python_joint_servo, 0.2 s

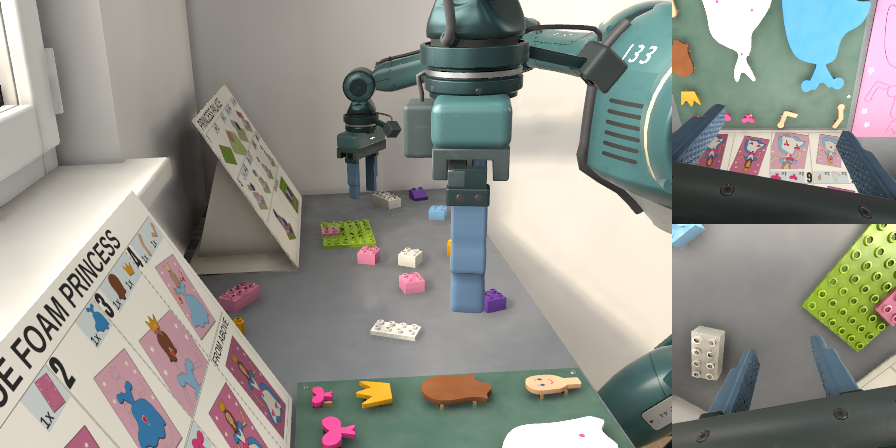R joints 96 60 -112 65 100 -76 26, 512 -496 63, 0 0 -100, 39 92 0, 52. L joints 24 115 -6 124 120 -92 28, 287 383 269, 0 0 -100, 0 100 0, 110. Torso joints 263. Base. Camera 281 865 461, 20 -93 -32, -98 -19 -4
right.servo_j([1.673, 1.054, -1.948, 1.132, 1.739, -1.331, 0.452])
right.gripper.move(0.052)
left.servo_j([0.420, 2.007, -0.107, 2.172, 2.093, -1.614, 0.496])
left.gripper.move(0.110)
torso.move(0.263)
base.move(0.000, 0.000, 0.000)

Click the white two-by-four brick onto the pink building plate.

right.servo_j([1.659, 1.113, -1.935, 1.068, 1.742, -1.340, 0.569])
left.servo_j([0.419, 2.007, -0.107, 2.172, 2.092, -1.613, 0.496])
